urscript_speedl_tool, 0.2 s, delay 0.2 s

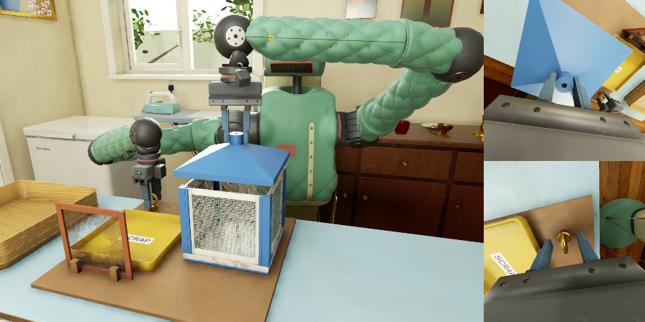R -274 413 914, 0 100 0, 28 0 96, 47. L -14 171 712, 0 100 0, -100 0 4, 31. Camera 455, 0 30 95, 100 1 0

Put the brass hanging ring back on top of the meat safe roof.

speedl(in_tool([-0.002, -0.003, 0.000, 0.00, 0.00, 0.00]), a=5) # right
rq_move(255) # right
speedl(in_tool([0.001, 0.001, 0.059, 0.00, 0.00, 0.00]), a=5) # left
rq_move(255) # left
